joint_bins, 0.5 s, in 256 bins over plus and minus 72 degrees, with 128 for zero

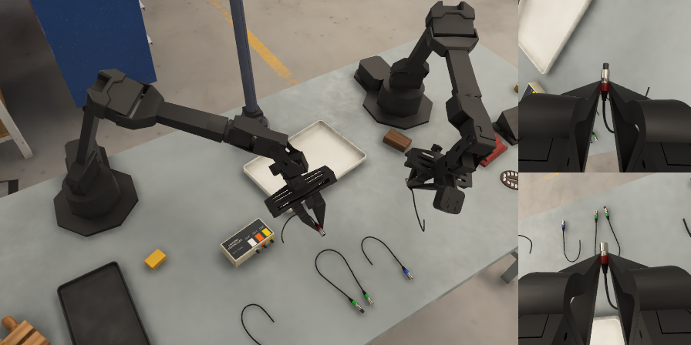R joints 55 25 76 -19 51 -117, 431 -31 149, 48 25 -84, 6 -97 -25, 8. L joints 26 24 74 20 94 -8, 420 221 145, -33 -21 -92, 49 80 -36, 8. Camera 843 -341 938, -58 25 -77, 39 92 0

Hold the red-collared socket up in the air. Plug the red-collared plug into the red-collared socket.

148 111 149 132 113 139 0 135 122 147 181 94 160 0
